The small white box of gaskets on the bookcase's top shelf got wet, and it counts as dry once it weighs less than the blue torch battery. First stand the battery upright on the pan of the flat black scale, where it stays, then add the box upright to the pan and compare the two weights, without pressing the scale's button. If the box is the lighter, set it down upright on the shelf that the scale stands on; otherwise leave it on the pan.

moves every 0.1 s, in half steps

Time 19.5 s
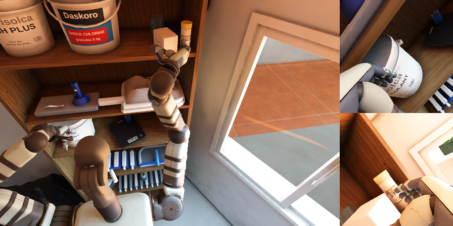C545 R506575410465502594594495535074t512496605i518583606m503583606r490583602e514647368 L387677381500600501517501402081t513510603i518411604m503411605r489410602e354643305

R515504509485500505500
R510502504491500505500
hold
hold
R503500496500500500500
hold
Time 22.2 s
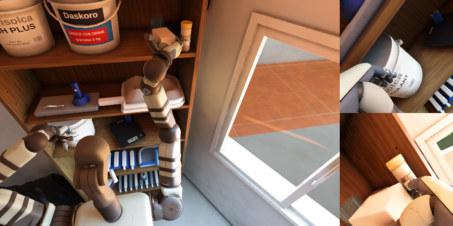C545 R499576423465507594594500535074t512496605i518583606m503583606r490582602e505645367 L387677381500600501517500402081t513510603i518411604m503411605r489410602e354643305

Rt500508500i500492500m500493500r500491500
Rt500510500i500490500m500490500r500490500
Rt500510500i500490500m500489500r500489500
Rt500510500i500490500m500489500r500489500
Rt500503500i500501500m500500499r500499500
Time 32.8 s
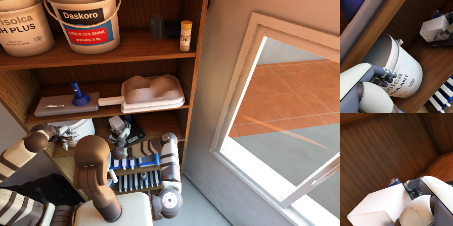C545 R429715434440515578579498561081t513492604i517587605m503587605r489587602e505695391 L387677381500600501517500402081t513510603i518411604m503411605r489410602e354643305

Rt500512500i500490500m500489500r500489500
Rt500511500i500489500m500489500r500489500
Rt500510500i500490500m500489500r500489500
Rt500510500i500490500m500489500r500489500
Rt500505500i501500500m501500500r500496500
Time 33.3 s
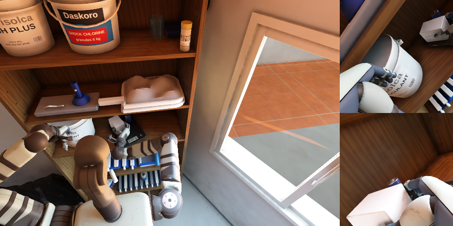C545 R430715434440515578579498561056t513504605i517573606m503572606r489572602e505695391 L387677381500600501517500402081t513510603i518411604m503411605r489410602e354643305

Rt500516499i500498500m500500499r500499500
Rt500525497i500494500m500499499r500499500
Rt501526497i500489500m500495499
Ri500487500m500493500
Rm500492499r501496500
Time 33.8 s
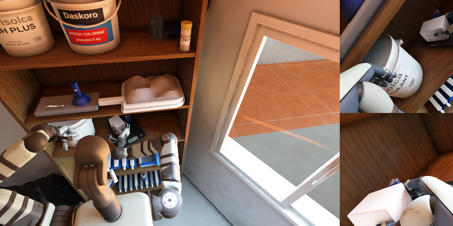C545 R429715434440515578579497561055t513507605i518574606m503574605r489574602e505695391 L387677381500600501517500402081t513510603i518411604m503411605r489410602e354643305

R503496494500500502500
R504492490497500504500
R511486486497500504500
R518478479
R533472475
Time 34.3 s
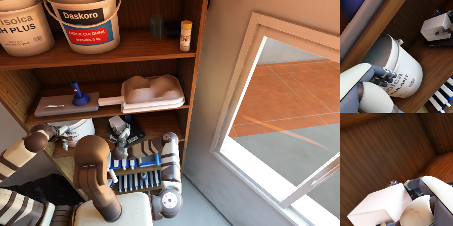C545 R431712431439515578579500561055t513507605i518574606m503574605r490574602e507693391 L387677381500600500517500402081t513510603i518411604m503411605r489410602e354643305

R553472477500498502500
R572476482498496502500
R589480491
R595488502
R595498512
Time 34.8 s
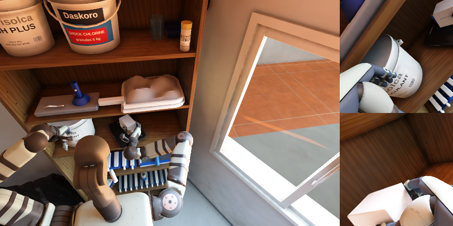C545 R450707429438516577578501563055t513507605i518574606m503574605r490574602e527688387 L387677381500600501517500402081t513510603i518411604m503411605r489410602e354643305

R593508524
R590516532500502500500
R587522535502504500500
R583524537502506500500
R573526533502504500500
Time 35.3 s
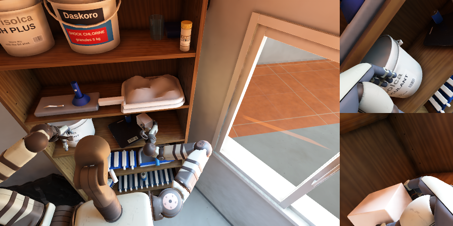C545 R474711438440515578579501561055t513507605i518574606m503574605r490574602e548695378 L388677381500600501517500402081t513510603i518411604m503411605r489410602e354643305

R558530526e545584465
R542528517502500498500e531570471
R525526508
R510520502
R500512498
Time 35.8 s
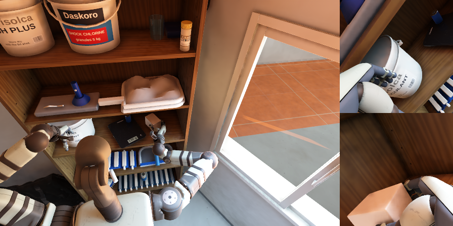C545 R484719443440515579579500561055t513507605i518574606m503574605r490574602e556708372 L388677381500600501517500402081t513510603i518411604m503411605r489410602e354643305

R496506497
hold
Rt500524496i499488499m501493499
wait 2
Rt500512499i500494500m500497500r500498500
Rt500500501i500500501m499500500r499500500
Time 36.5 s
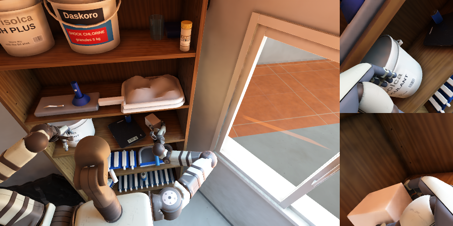C545 R483720443440515579579500561055t513506604i518574605m504574605r490574602e555708372 L388677381500600501517501402081t513510603i518411604m503411605r489410602e354643305

Rt500499500i500501500r500501500
Ri500501500m500501500
Rt500501500i500501500m500501500r500501500
Rt501500500i500502500m500502500r500502500
Rt500496500i500505500m500505500r500505500
Rt500490500i500508500m500508500r500508500
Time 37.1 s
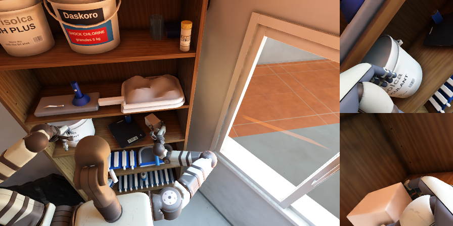C545 R483720443440515579579500561061t513503605i518577606m503577605r490577602e555708372 L388677381500600500517500402081t513510603i518411604m503411605r489410602e354643305

Rt499488500i500508500m500510500r500510500
Rt499491499i500507499m500509500r500509500
Ri500504499m500505500
hold
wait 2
R501498494
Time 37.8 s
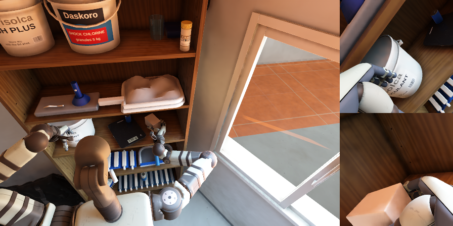C545 R483720443440515579579500561081t512491604i518586605m503588605r490588602e555708372 L388677381500600501517500402081t513510603i518411604m503411605r489410602e354643305

R504494489
R512488480
R519482471
R524470468
R527456470502504498500
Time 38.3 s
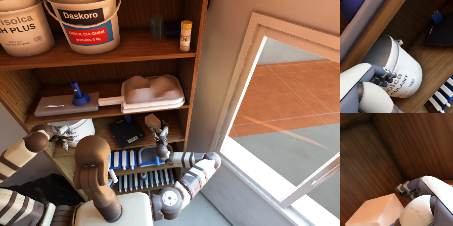C545 R488715437440515579580500560081t512491604i518586605m503588605r490588602e559705369 L388677381500600500517500402081t513510603i518411604m503411605r489410602e354643305

R526440478504508499500e513496486
R524430490504510499500e500514500
R520426499505512497500e493510507
R518428503505512497500e492494511
R514436502507510497500
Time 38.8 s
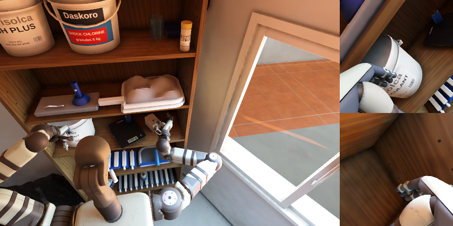C545 R494696437448513585585495553081t512491604i518586605m503588605r490588602e560705368 L388677381500600500517500402081t513510603i518411604m503411605r489410602e354643305

R510454500504506499500
R506472499502504498500
hold
hold
hold
hold
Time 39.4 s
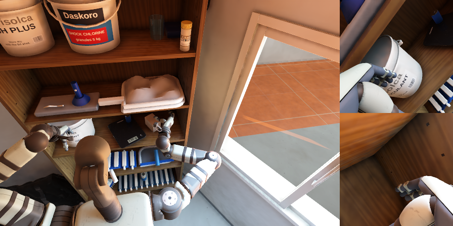C545 R495692437450512586586494550081t512491604i518586605m503588605r490588602e559703369 L388677381500600501517500402081t513510603i518411604m503411605r489410602e354643305

hold
hold
R497498495
hold
R498500498
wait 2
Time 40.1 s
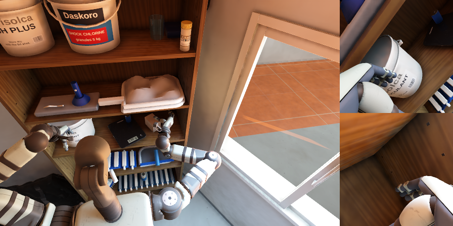C545 R495692437450512586586494550081t512491604i518586605m503588605r490588602e559703369 L388677381500600501517500402081t513510603i518411604m503411605r489410602e354643305

hold
hold
hold
hold
hold
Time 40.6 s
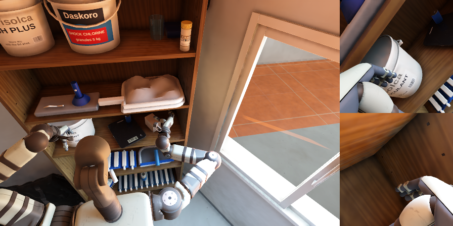C545 R495692437450512586586494551081t512491604i518586605m503588605r490588602e559703369 L388677381500600501517500402081t513510603i518411604m503411605r489410602e354643305

hold
hold
hold
hold
hold
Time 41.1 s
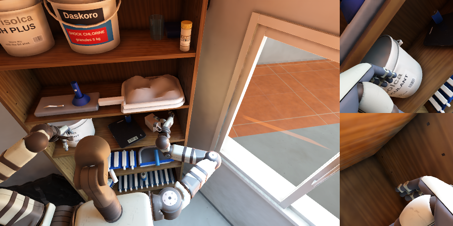C545 R495692437450512586586494550081t512491604i518586605m503588605r490588602e559703369 L388677381500600501517500402081t513510603i518411604m503411605r489410602e354643305

done
